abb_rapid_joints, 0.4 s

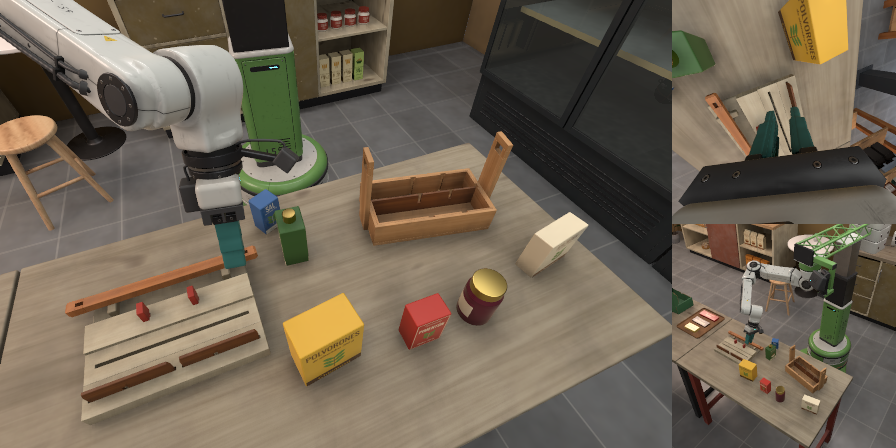R joints 67 95 -106 112 -110 63 -42, 783 -107 173, 33 -6 -94, 94 7 32, 20. Torso joints 500. Base. Camera 1107 -31 571, -64 15 -75, 23 97 -1
MoveAbsJ [67.2,94.5,-106.3,112.2,-109.6,62.7,-42.2], vmax, fine, tool0;
g_MoveTo 20.0;
Set_torso [499.7];
Set_base [0.0,0.0,0.0];

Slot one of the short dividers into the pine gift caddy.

MoveAbsJ [65.1,90.7,-108.1,84.8,-90.1,66.4,-77.0], vmax, fine, tool0;
Set_torso [495.5];
